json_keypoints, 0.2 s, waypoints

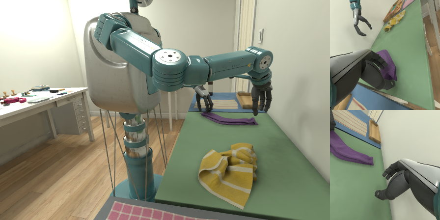R 595 -150 901, 0 0 -100, 57 82 0, 50, tips 15 14 124, 21 79 125, 4 80 125. L 377 123 810, 9 -11 -99, -64 75 -14, 50, tips 15 -14 124, 21 -79 125, 4 -80 125. Base. Camera 413 -872 1132, -24 92 -30, 97 24 -6
{"right": {"points": [594.9, -150.7, 1021.1, 575.2, -179.1, 901.0, 615.2, -121.5, 901.3], "thumb": [14.8, 14.3, 124.1], "index": [21.0, 79.1, 125.2], "middle": [3.8, 79.6, 125.4]}, "left": {"points": [366.6, 135.4, 929.2, 354.2, 149.1, 805.6, 399.4, 96.0, 815.2], "thumb": [15.2, -14.2, 124.4], "index": [21.1, -79.5, 125.4], "middle": [3.9, -79.6, 125.2]}, "base": [0.0, 0.0, 0.000]}

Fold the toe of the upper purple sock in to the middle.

{"right": {"points": [594.9, -150.6, 1021.2, 575.2, -178.9, 901.0, 615.2, -121.4, 901.4], "thumb": [14.9, 13.6, 124.7], "index": [20.8, 79.3, 125.0]}, "left": {"points": [366.4, 135.3, 916.3, 354.1, 149.0, 792.6, 399.3, 95.9, 802.2], "thumb": [15.2, -13.3, 124.7], "index": [21.2, -79.6, 125.3], "middle": [4.1, -78.8, 125.7]}}
